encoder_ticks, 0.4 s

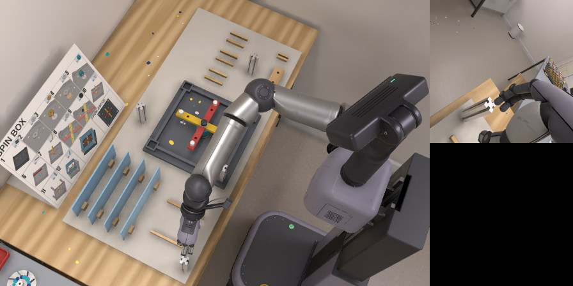R joints 100 -4 74 86 -67 -39 -19, 359 261 164, 0 -1 -100, -16 99 -1, 39, tips 12 13 104, 20 65 105, 5 65 105, -9 34 55. Torso joints 798. Base. Camera 227 587 1608, 13 -40 -91, -90 -43 6
3189,2005,2894,3029,1290,1600,1832,39,12,13,104,20,65,105,5,65,105,-9,34,55,798,0,0,2048

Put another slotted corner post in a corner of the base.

3142,1894,2893,2890,1307,1590,1780,39,12,13,104,20,65,105,5,65,105,-8,34,55,798,0,0,2048
